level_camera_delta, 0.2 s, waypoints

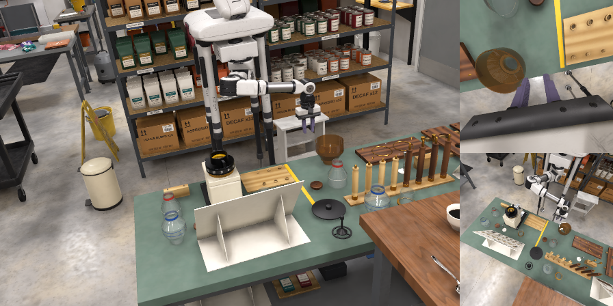R 277 909 1806, 0 100 -1, -97 -1 -23, 28. Base. Camera 1117, -6 48 88, 99 12 0

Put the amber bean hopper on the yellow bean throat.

R529509506502500500500
